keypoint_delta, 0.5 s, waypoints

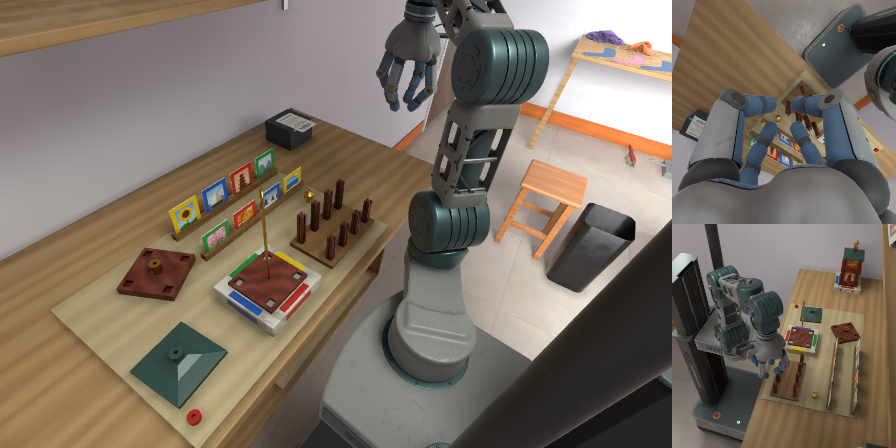R 173 334 770, 0 100 0, -61 0 -79, 34, tips 0 -27 157, 26 0 157, 0 26 157, -26 0 157. Base. Camera 655, 5 68 73, 100 -8 0

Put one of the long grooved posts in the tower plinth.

R501500501500500499500500499t500500500i500500500m500500500r500500500 B502500509
